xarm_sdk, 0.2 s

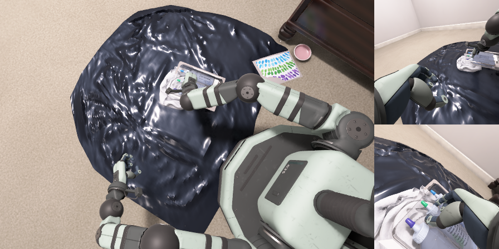R 611 -153 49, 28 10 -96, 30 -96 -1, 14, tips 13 21 105, 13 59 106, 5 37 63, -8 34 55. L 538 240 226, -21 -51 -83, -93 37 1, 10, tips 14 -23 91, 15 -56 91, 5 -37 63, -8 -34 56. Camera 393 101 1122, 9 -10 -99, -81 -59 -1
right.set_servo_cartesian([611.2, -152.7, 48.9, -179.4, -17.2, 17.1])
right.set_gripper_position(153)
right.move_thumb(12.8, 20.7, 105.0)
right.move_index(12.8, 59.0, 105.5)
right.move_middle(5.3, 36.5, 62.6)
right.move_ring(-8.3, 33.8, 55.0)
left.set_servo_cartesian([538.1, 240.4, 225.8, 179.6, -33.8, -111.7])
left.set_gripper_position(110)
left.move_thumb(14.2, -23.1, 90.6)
left.move_index(14.6, -55.6, 91.4)
left.move_middle(5.3, -36.6, 62.8)
left.move_ring(-8.2, -33.8, 55.9)

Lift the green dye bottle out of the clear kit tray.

right.set_servo_cartesian([611.2, -152.8, 49.0, -179.4, -17.2, 17.1])
right.set_gripper_position(0)
right.move_thumb(12.8, 23.7, 104.0)
right.move_index(12.8, 56.0, 104.5)
right.move_middle(5.3, 36.5, 60.6)
right.move_ring(-8.3, 33.8, 54.0)
left.move_thumb(14.2, -23.2, 90.6)
left.move_index(13.9, -55.4, 91.7)
left.move_middle(5.0, -36.7, 63.2)
left.move_ring(-8.2, -33.6, 56.3)
